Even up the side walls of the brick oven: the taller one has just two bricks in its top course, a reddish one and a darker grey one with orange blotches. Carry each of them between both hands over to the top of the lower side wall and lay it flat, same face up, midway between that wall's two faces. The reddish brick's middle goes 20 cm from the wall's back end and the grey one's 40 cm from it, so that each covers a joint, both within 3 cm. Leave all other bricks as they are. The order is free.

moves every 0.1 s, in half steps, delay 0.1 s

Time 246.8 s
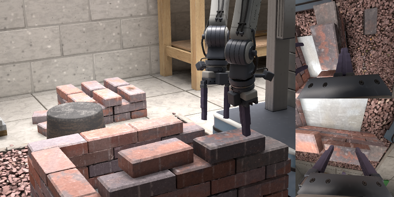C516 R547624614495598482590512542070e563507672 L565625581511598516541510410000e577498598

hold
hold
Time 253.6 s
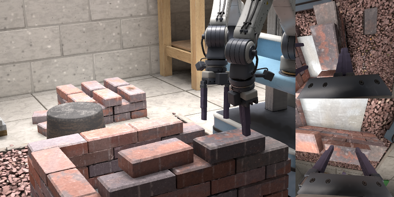C516 R547624614495598482590512542070e567524686 L565625581511598516541510410000e591517617

hold
hold
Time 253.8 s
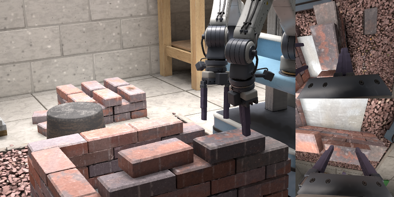C516 R547624614495598482590512542070e567524686 L565625581511598516541510410000e591517617

R500510500504500500500 L497508501503500504500
R499516502507500499500 L497512501505498509500
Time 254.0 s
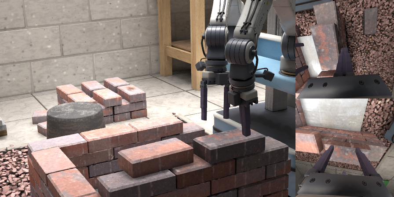C516 R547624614495598482590512542070e567524686 L565625581511598516541510410000e591517617

R501520503512500499500 L496518503511496514500
R500522504514500498500 L496518505514496518500
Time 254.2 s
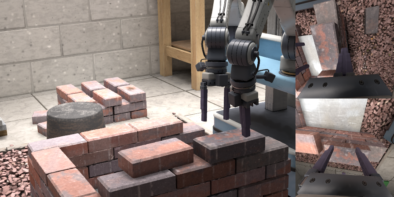C516 R547625614495599484590512543070e567525685 L565626582509598517541512410000e591517617

R503524504518500495500 L495522506518496522500
R502530505521500494500 L493522505518494527500
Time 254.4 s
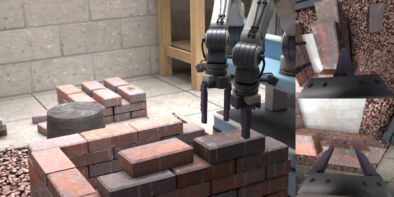C516 R547627614496599489590509543070e566527683 L564627582502598522542519411000e592518615

R500532504522500495500 L493526505520494528500
R500536504520500496500 L491528505518494527500
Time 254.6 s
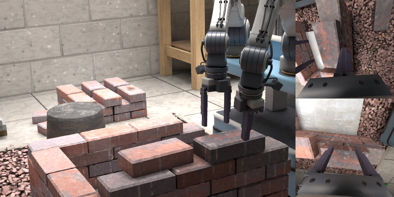C516 R547629615498600495590504544070e566530681 L564629583494596527542527413000e594519613

R502546501514500498500 L493536505
R504556497 L494544508506498510500
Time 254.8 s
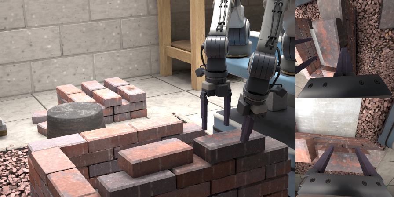C516 R547632615498600501590501544070e565535678 L563631583486594532541535416000e596521610

R506552492 L494542513
R506540487 L495532515
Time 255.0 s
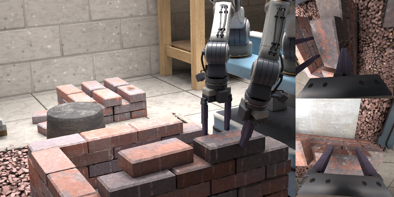C516 R548636615499600503590500544070e565538676 L563635584484593534540537416000e596523608

R507520481498500499500 L492518516
R508508479496500500500 L491510518503500499500
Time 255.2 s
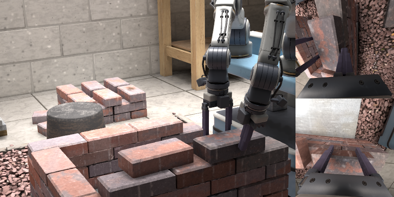C516 R548639614499600503590500544070e565541674 L562637585484593534540538416000e595524607

R510498480494500499500 L492502521504500500500
R510492480494500499500 L491498522506500501500
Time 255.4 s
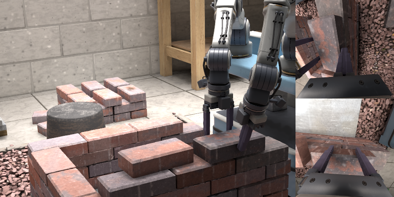C516 R549640612499600502590500544070e565542674 L562638586484593534540538416000e594524607

R511482478 L490490524
R511470478 L490480524
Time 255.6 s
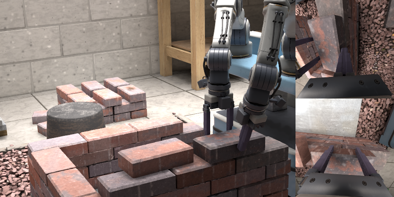C516 R549640612499600502590500544070e566542674 L562638586484593534540537416000e594524607

R510458476494500499500 L490468524
R510452476 L491458522
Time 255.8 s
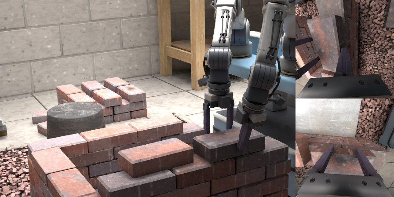C516 R549638613499600502590500544070e566542674 L562637586484593533540536416000e594523608

R510462476 L491468522510500503500
hold
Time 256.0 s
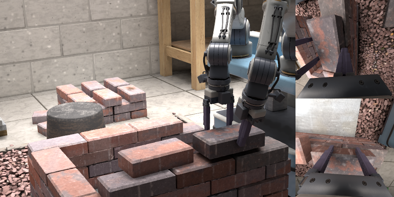C516 R549635613499600502590500544070e566540675 L562634586484593532541536416000e595522609

hold
hold
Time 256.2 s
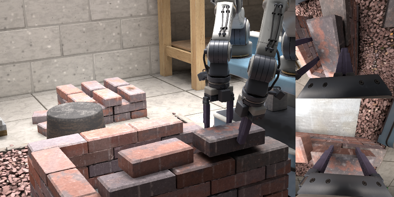C516 R549634613499600502590500544070e566539675 L561633586484593532541536416000e595521610

hold
R506488487 L487494536
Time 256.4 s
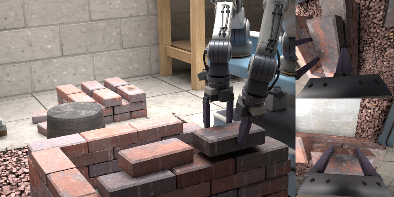C516 R549634613498600502590500544070e566539675 L561633586484593532541536416000e595521610

R499488502 L480492550
R488488521 L470492570
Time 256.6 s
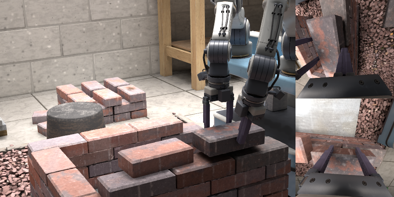C516 R548634613498600503590500544070e566539675 L561633587484593532541536416000e595520610

R481486533 L462490582
R475486546 L458490595
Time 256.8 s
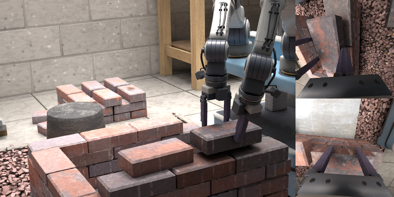C516 R546634617498600502590500544070e565536677 L559632591484593532541536416000e594519612

R472486553 L455488600
R466486555 L452490603
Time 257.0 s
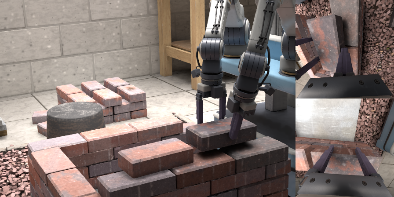C516 R544633623498600502590501544070e564532680 L556632597484593532541536416000e593518615

R464488556 L447490603
R460490554 L446492601
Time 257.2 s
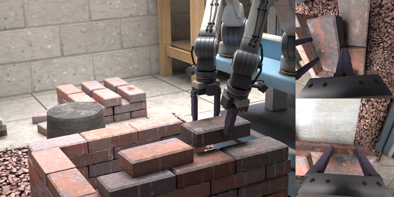C516 R541633629499600502590500544070e562528684 L554632602485593532541536416000e591516619

R457492552 L443492599
R455492551 L441494598
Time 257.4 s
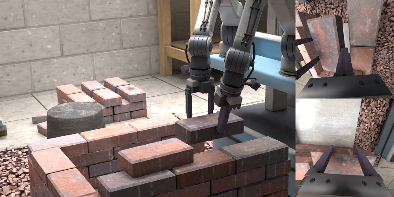C516 R536633637499600502590500544070e560525687 L549632611485593532541536416000e589515622

R450494551496500500500 L437494596
R449494549 L435496595
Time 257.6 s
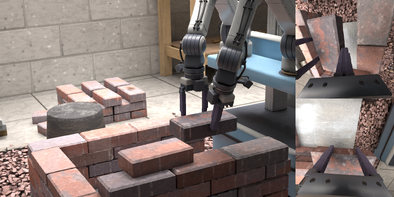C516 R532633644499600502590500544070e557522691 L544632617485593532541536416000e586514626

R448496548 L434496593
R446496547 L433496592
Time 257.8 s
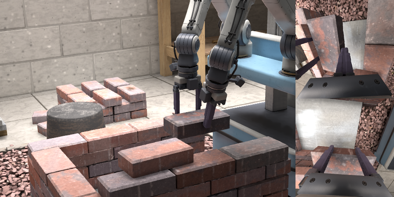C516 R528633648498600502590501544070e555520694 L541632622485593532541536416000e583514629

R446498547496502500500 L431496591
R444498546 L430496588509502504500
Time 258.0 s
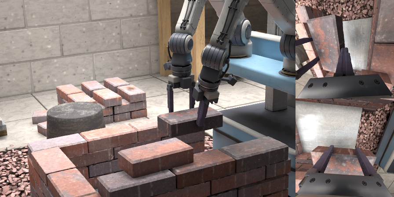C516 R522634656499600502590500544070e552519697 L535633630485593533541536416000e580514632

R442500545 L430496588
R441500547 L430496588
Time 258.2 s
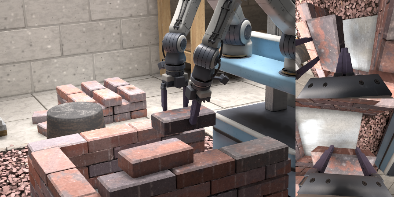C516 R518634660498600502590501543070e549519700 L531633634485593532541536416000e577515635

R441500547 L427496589
R441500547 L427496589
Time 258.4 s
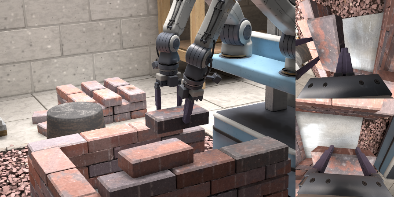C516 R511635668499600502590500543070e546518703 L524634641485593533540536416000e574516638

R439500546 L427496589
R441502547 L427496589
